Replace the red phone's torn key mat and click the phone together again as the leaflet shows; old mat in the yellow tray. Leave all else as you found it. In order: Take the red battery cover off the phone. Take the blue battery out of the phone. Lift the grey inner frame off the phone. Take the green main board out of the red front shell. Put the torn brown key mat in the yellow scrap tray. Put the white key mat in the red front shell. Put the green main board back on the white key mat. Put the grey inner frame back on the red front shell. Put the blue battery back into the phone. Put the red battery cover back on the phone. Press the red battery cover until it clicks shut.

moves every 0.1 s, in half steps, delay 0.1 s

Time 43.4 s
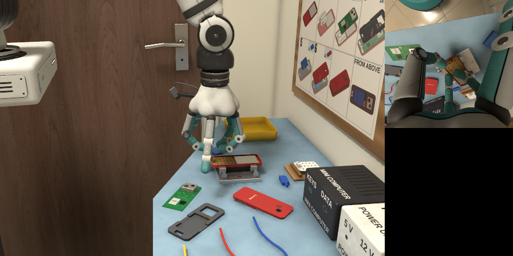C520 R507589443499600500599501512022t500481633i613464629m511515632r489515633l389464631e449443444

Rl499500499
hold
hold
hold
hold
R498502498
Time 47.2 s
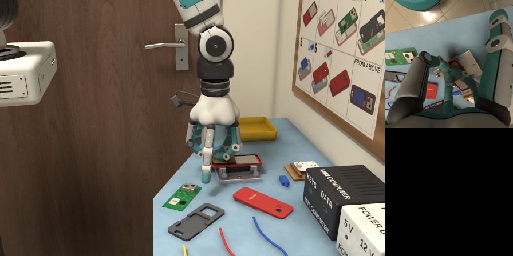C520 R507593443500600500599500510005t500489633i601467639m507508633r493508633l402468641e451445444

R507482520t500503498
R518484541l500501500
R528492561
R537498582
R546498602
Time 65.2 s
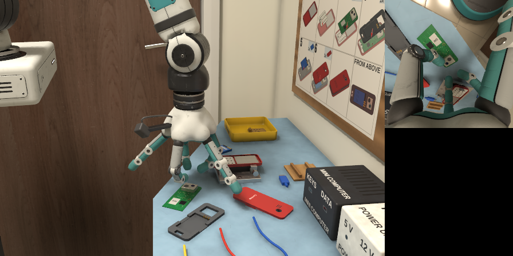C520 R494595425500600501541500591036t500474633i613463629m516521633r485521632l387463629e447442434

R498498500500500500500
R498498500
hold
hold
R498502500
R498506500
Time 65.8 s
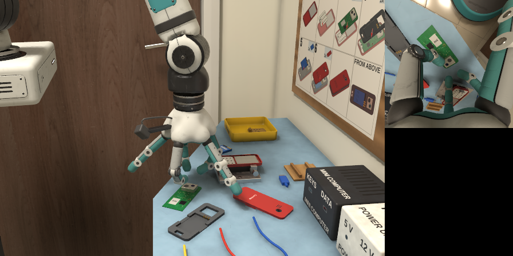C520 R494595425500600500540500591036t500474633i613463629m516521633r485521632l387463629e447442434

R498514500
R498520500
R498522500
R498520498
R498514498
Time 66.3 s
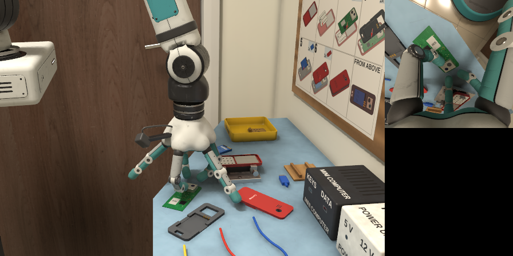C520 R494600425500600500540500591036t500474633i613463629m516521633r485521632l387463629e450445433

R498510500
hold
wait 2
Rt500504500m498498500r502497500
Rt500506500m497496500r503496500
Rm497496500
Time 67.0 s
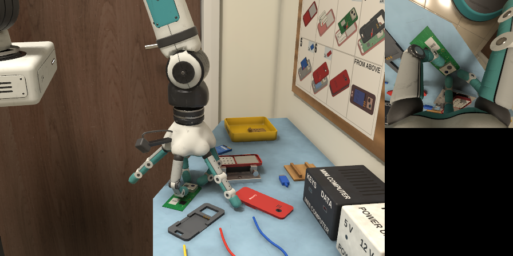C520 R494602425500600500540500591034t500475633i613463629m515520633r485520632l387463629e452447433

Rt500505500m497496500r503496500
Rt500504500m497496500r503496500
Rt500505500m497496500r503496500
Rt500501499m499499499r501499499
Rt500502497i495501504m499498497r501498497l502501502
Ri494502505l505502504
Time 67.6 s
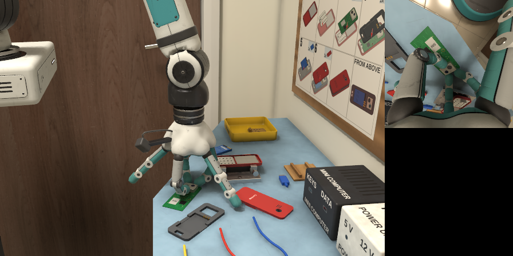C520 R494602425500600500540500591022t500481634i613463629m511516634r489516634l387463629e452447433

Rt500504498i494502505m498497498r502496498l506502505
Ri494502505r501497499l506502505
Ri494502505m499497499l506502505
Ri494502504l506502505
R498494498i495502504r501496498l504501503
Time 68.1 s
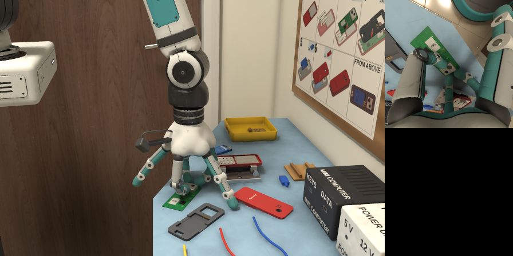C520 R494602425500600500540500591022t500481633i604466636m511516633r489516633l395466636e452447433

R498486500i496502503l502500501
R500472502500502500500
R506456504500506500500i499500501m499496498l501500500
R519444511500516500500i499500500l502501501
R537442524500534500500i500500499m500496498l503501502
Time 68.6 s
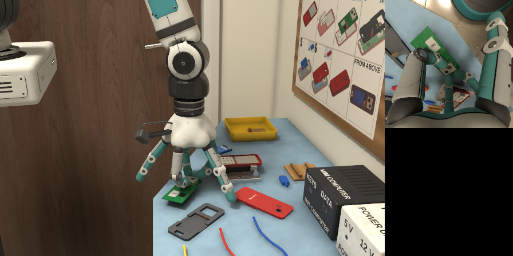C520 R494597425500600500542500591022t500481633i599468640m511516633r489516633l399467638e448443434

R560452537500554500500
R581468547500570500500i499500500l502501501
R591484555500578500500
R593496557500582500500
R583510551502576500500
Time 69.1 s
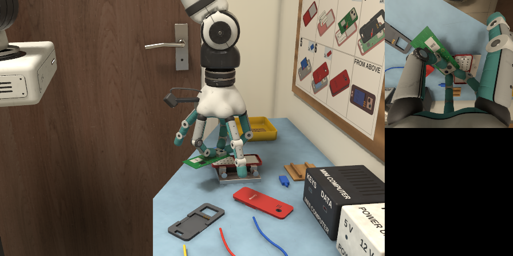C520 R512586435500600500581501558022t500481633i598468640m511516633r489516633l402468641e449443440

R569522542502564498500
R546526527500544498500
R525522515500524498500
R508514506502510498500r500496499
hold
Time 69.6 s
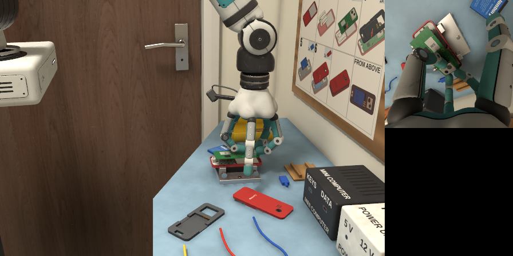C520 R528591445499600499599501512022t500481633i597468640m511515633r489516633l402468640e459453445

hold
hold
hold
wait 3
R500500498
hold
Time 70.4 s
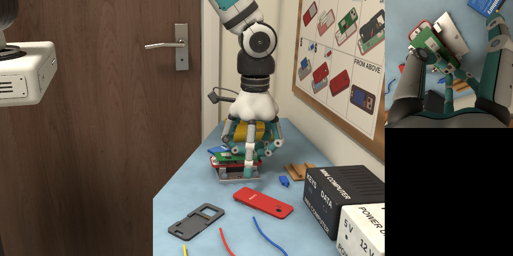C520 R528592445500600500599500511021t500481633i597468640m511516633r489515634l402468640e460454445

R500500500500502500500
R500502500
R500506500m501497499r500496497
R498506498
R496504500
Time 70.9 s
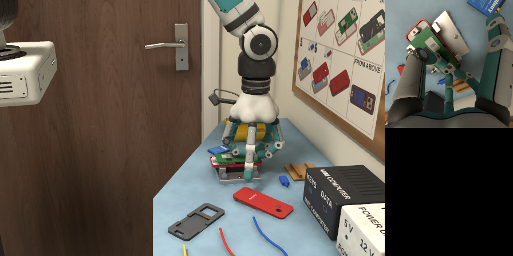C520 R529594445500600500599500510022t500481633i597468640m511515633r489515633l402468640e460455445

R496504500
R498502498
hold
R500498496
R502498498
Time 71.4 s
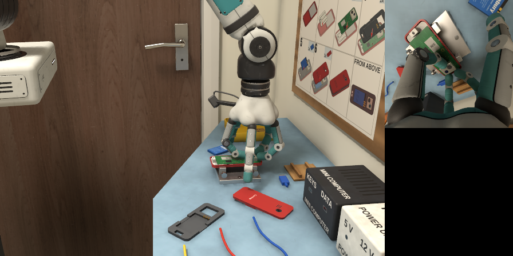C520 R528595445500600500599500510022t500481633i597468640m512515633r489515633l402468640e461455445

R502498500
R500498502
hold
R498500500
R498500498
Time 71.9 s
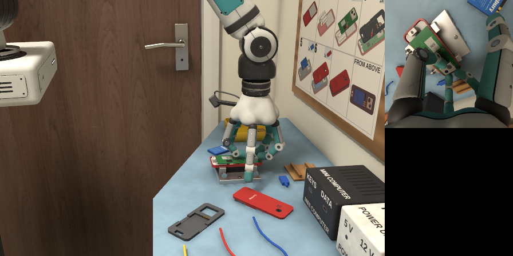C520 R529595445500600500599500510022t500481633i597468640m512515633r489515633l402468640e461455445

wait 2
Rt500503499r500497499
Rt500501500m500499500r500499500
Rt500499500m500501500r500501500
Rm501501500r499501500
Rt500499500
R498498498t500499500m501501500r499501500
Rt500496500m502503500r498503500
Rm502503500r498503500
Ri506498497l494498496
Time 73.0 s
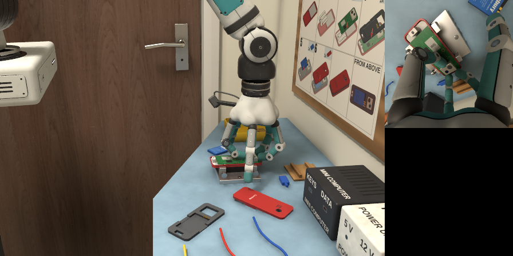C520 R528595445500600500599500510026t500479634i597468640m513517633r488517633l402468640e461455445

Ri510497493m500501500l490497494
Rt500500499i511496492l489496492
Ri509497493l492497493
Ri506498495
Ri503499497l498499498
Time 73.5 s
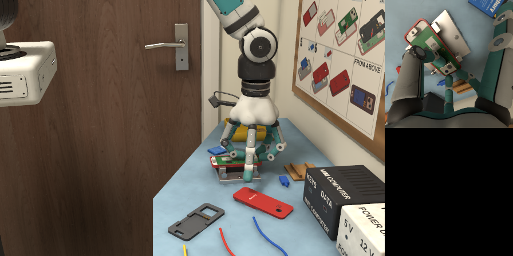C520 R528595445500600500599500510031t500476633i609464632m514519633r486519633l392465634e461455445

hold
Rt500498500i503499497m501501499r499501499
R498490500t500495500i502499498m503504499r497504499
R498482498500498500500t500492500m505507500r495507500
R491472486500492500500t500492502i504499496m505507502r495507502
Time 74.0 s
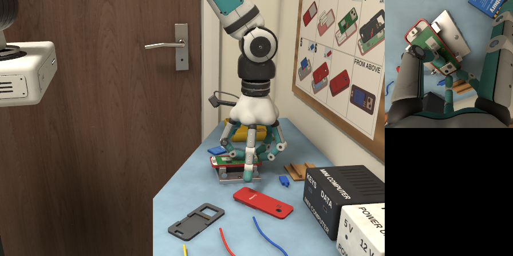C520 R528594445500600500599500510035t500474633i610464632m515520632r486521632l393465635e461455445

R482468469500486500500t500495502
R467474446500474500500
R455486422500460500500
R442494403500450500500i503499497
R436500392500444500500l496499497
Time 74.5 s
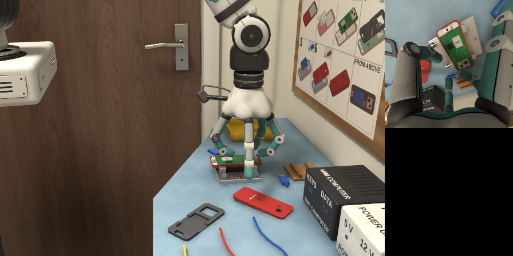C520 R522588435500600500596500530051t500466635i611464631m520527634r481527634l393465635e455449440

R436506390498442500500
R440512397498446500500
R449522417498456500500l496499496
R460530436498466500500
R476528461498478502500
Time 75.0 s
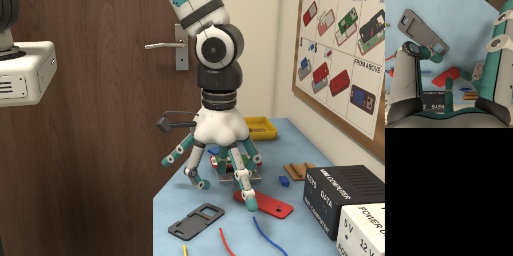C520 R507591408501600500571499570051t500466635i612464630m520527634r481527634l389464631e449446426

R489518481498490500500l499500499
R496508494
R496502500500500500500
hold
hold
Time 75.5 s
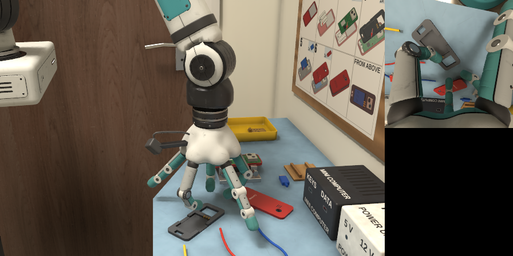C520 R503596403500600500563500577051t500466635i612464630m520527634r481527634l387463629e450448423

hold
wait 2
R500502500
R500506502
R500514504
R502518504
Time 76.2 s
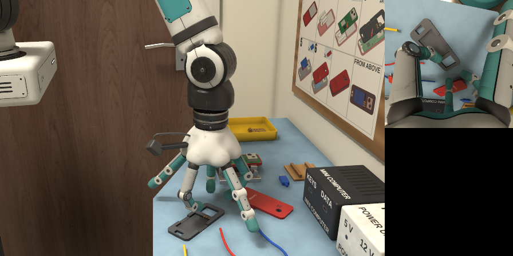C520 R504597403500600500563500577051t500466635i612464630m520527634r481527634l387463629e451449423

R500522502
R498520502
R498514500
R498510500
hold
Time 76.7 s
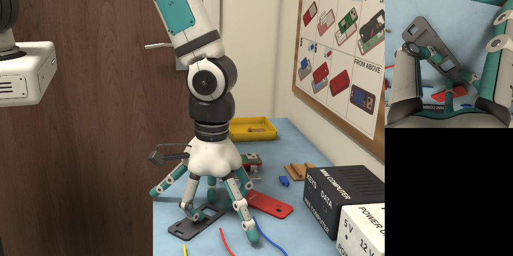C520 R504602403500600500563500577051t500466635i612464630m520527634r481527634l387463629e454452422

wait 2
Rt500503499i501500499m498497499r502497499
Rt500505499m497496499r503496499
hold
Rm498497499r502497499
Rt500496500m497496499r503495499
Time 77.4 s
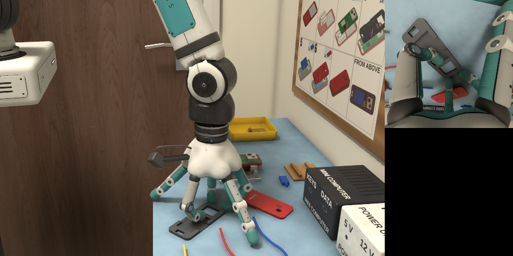C520 R504602403500600500563500577043t500471633i611464631m518524633r483524633l387463629e454453422

Rt500498500m499498499r501498499
Rt500501499i500500499m499498498r501498498l504501504
Rt500504498i496501503m498498498l506502505
Rt500505497i494502505m498497498r501498499l506502505
Rt500504497i495501504l506502505
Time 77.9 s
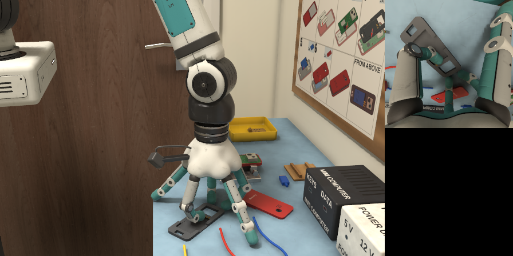C520 R504602403500600500563500577041t500469633i607465634m516522632r484522632l390464632e454452422

Ri496501503l506502505
Rt500503498l506502505
Ri496501503l506502504
R498496500m499496499l506502504
R498488500l506502504
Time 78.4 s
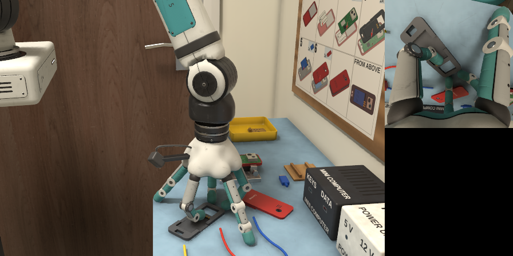C520 R504602403500600500563500577040t500470632i604466637m516522632r484522633l397466637e454452422

R500474504500502500500i497501502m499496498l506502504
R505458512500506500500l506502504
R516450529500514500500
R529452554500528500500
R545466578500542500500
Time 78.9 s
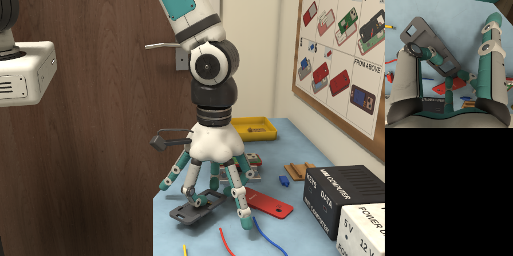C520 R506594406500600500567500574040t500469632i597468642m516522632r484522633l405469643e451448425

R556482599500552500500m500495498
R562492609502556500500
R564498610502558500500
R558500599502554500500
R547504583500544498500
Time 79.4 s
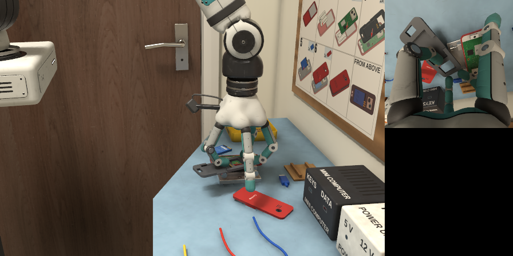C520 R521590432499600500593501536040t500469632i597468642m517521632r485522633l406470643e455449438

R531504558500532498500
R518504531502518498500
R507502512502508500500
hold
hold
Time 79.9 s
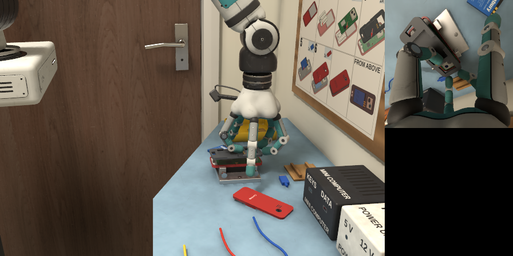C520 R529591445500600500599500511040t500469632i597468642m517521632r485522632l406470644e460454445

R500498498r499498499
hold
hold
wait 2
R498498498500504498500
R498500498500506498500
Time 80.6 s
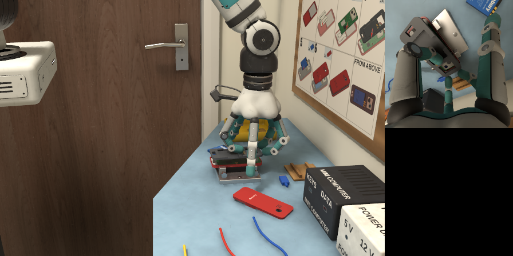C520 R529591445500600500599500511041t500469632i597468642m517521632r484522632l406470644e460454445

R498502498500504500500
R500502498500504500500
R500504498500502500500
R498506498
R498506500
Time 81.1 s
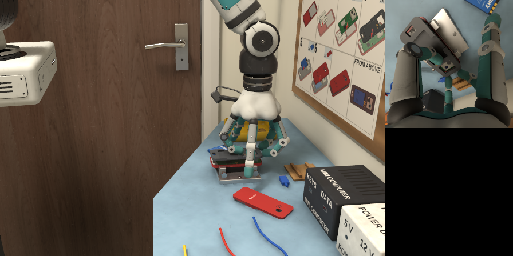C520 R529592445500600500600500507041t500469632i597468642m517521632r484522632l406470644e460454445

R500502502
R498500502
R496500500
R496500496m498495497r501499500
R498498494
